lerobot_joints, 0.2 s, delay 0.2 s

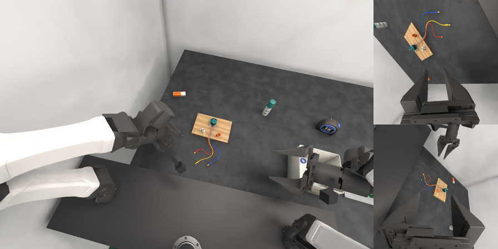R joints -24 -19 144 65 30 34, 223 -198 208, 27 83 -49, 80 10 60, 75. L joints 41 -25 145 27 102 92, 272 107 138, 54 -19 -82, -66 52 -55, 39. Camera 19 15 709, 48 11 -87, 22 -97 0
{"right_j1.pos": -24.0, "right_j2.pos": -18.9, "right_j3.pos": 144.4, "right_j4.pos": 65.3, "right_j5.pos": 30.0, "right_j6.pos": 34.2, "right_grip.pos": 100, "left_j1.pos": 41.1, "left_j2.pos": -24.9, "left_j3.pos": 145.3, "left_j4.pos": 27.0, "left_j5.pos": 102.3, "left_j6.pos": 92.4, "left_grip.pos": 52}

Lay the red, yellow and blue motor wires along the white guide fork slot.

{"right_j1.pos": -24.0, "right_j2.pos": -18.9, "right_j3.pos": 144.4, "right_j4.pos": 65.3, "right_j5.pos": 30.0, "right_j6.pos": 34.2, "right_grip.pos": 100, "left_j1.pos": 53.2, "left_j2.pos": 1.1, "left_j3.pos": 126.1, "left_j4.pos": 30.0, "left_j5.pos": 118.7, "left_j6.pos": 78.8, "left_grip.pos": 52}
